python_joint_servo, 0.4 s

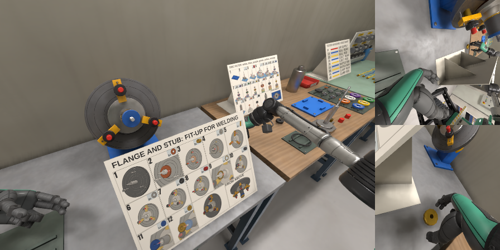R joints 54 44 -49 58 94 -67 -64, 576 -306 42, 0 0 -100, 48 88 0, 68, tips 15 5 124, 23 89 126, 6 88 125, -10 40 66, -22 39 60. L joints -6 74 -6 96 136 -83 41, 324 276 163, -48 -88 6, -46 31 83, 75, tips 15 -2 124, 23 -92 126, 6 -91 125, -10 -40 66, -22 -39 60. Torso joints 340. Base. Head -10 36. Camera 104 -15 544, 77 -14 -62, -17 -99 1
right.servo_j([0.948, 0.768, -0.854, 1.009, 1.646, -1.167, -1.123])
right.gripper.move(0.068)
right.move_thumb(0.015, 0.005, 0.124)
right.move_index(0.023, 0.089, 0.126)
right.move_middle(0.006, 0.088, 0.125)
right.move_ring(-0.010, 0.040, 0.066)
right.move_little(-0.022, 0.039, 0.060)
left.servo_j([-0.106, 1.289, -0.108, 1.682, 2.375, -1.456, 0.722])
left.gripper.move(0.075)
left.move_thumb(0.015, -0.002, 0.124)
left.move_index(0.023, -0.092, 0.126)
left.move_middle(0.006, -0.091, 0.125)
left.move_ring(-0.010, -0.040, 0.066)
left.move_little(-0.022, -0.039, 0.060)
torso.move(0.340)
base.move(0.000, 0.000, 0.000)
head.move(-0.168, 0.629)

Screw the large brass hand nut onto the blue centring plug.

right.servo_j([0.928, 0.736, -0.858, 0.984, 1.634, -1.135, -1.136])
right.gripper.move(0.057)
right.move_thumb(0.015, 0.011, 0.124)
right.move_index(0.023, 0.084, 0.126)
right.move_middle(0.006, 0.082, 0.126)
right.move_ring(-0.010, 0.040, 0.065)
right.move_little(-0.021, 0.039, 0.060)
left.servo_j([-0.105, 1.288, -0.109, 1.681, 2.375, -1.456, 0.723])
left.move_index(0.023, -0.091, 0.126)
left.move_middle(0.006, -0.092, 0.125)
left.move_little(-0.021, -0.039, 0.059)
